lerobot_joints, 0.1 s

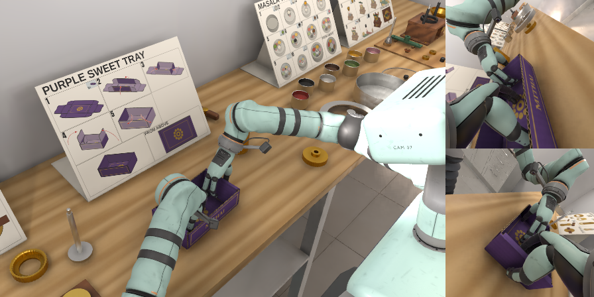R joints 74 39 -49 83 119 -86 -17, 544 -40 19, 0 0 -100, -3 100 0, 21, tips 13 21 104, 18 52 104, 3 55 104. L joints 60 42 -39 107 89 -86 23, 519 62 14, 6 2 -100, -47 89 -1, 71, tips 12 3 104, 16 -80 105, 2 -80 105. Torso joints 182. Base. Camera 45 518 784, 51 -58 -64, -72 -69 4
{"right_j1.pos": 74.2, "right_j2.pos": 39.0, "right_j3.pos": -48.8, "right_j4.pos": 82.9, "right_j5.pos": 118.7, "right_j6.pos": -85.7, "right_j7.pos": -16.7, "right_grip.pos": 25, "right_thumb_x.pos": 13.0, "right_thumb_y.pos": 20.6, "right_thumb_z.pos": 104.0, "right_index_x.pos": 17.7, "right_index_y.pos": 52.3, "right_index_z.pos": 103.8, "right_middle_x.pos": 3.4, "right_middle_y.pos": 55.3, "right_middle_z.pos": 104.2, "left_j1.pos": 60.0, "left_j2.pos": 42.0, "left_j3.pos": -38.6, "left_j4.pos": 106.7, "left_j5.pos": 88.6, "left_j6.pos": -86.1, "left_j7.pos": 23.3, "left_grip.pos": 88, "left_thumb_x.pos": 11.7, "left_thumb_y.pos": 3.4, "left_thumb_z.pos": 104.1, "left_index_x.pos": 16.5, "left_index_y.pos": -80.1, "left_index_z.pos": 105.1, "left_middle_x.pos": 2.4, "left_middle_y.pos": -80.0, "left_middle_z.pos": 104.7, "t1.pos": 181.6, "forward.pos": 0.0, "left.pos": 0.0, "turn_left.pos": 0.0}

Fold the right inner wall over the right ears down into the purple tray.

{"right_j1.pos": 74.4, "right_j2.pos": 39.2, "right_j3.pos": -49.0, "right_j4.pos": 82.9, "right_j5.pos": 118.9, "right_j6.pos": -85.9, "right_j7.pos": -16.1, "right_grip.pos": 0, "right_thumb_x.pos": 15.1, "right_thumb_y.pos": 39.2, "right_thumb_z.pos": 99.0, "right_index_x.pos": 16.7, "right_index_y.pos": 43.8, "right_index_z.pos": 101.8, "right_middle_x.pos": 3.4, "right_middle_y.pos": 51.7, "right_middle_z.pos": 103.4, "left_j1.pos": 59.1, "left_j2.pos": 41.5, "left_j3.pos": -39.0, "left_j4.pos": 106.0, "left_j5.pos": 87.9, "left_j6.pos": -85.5, "left_j7.pos": 22.1, "left_grip.pos": 86, "left_thumb_x.pos": 13.0, "left_thumb_y.pos": 1.5, "left_thumb_z.pos": 104.5, "left_index_x.pos": 17.8, "left_index_y.pos": -79.4, "left_index_z.pos": 105.5, "left_middle_x.pos": 3.3, "left_middle_y.pos": -80.2, "left_middle_z.pos": 105.6, "t1.pos": 180.7, "forward.pos": 0.0, "left.pos": -0.1, "turn_left.pos": 0.0}
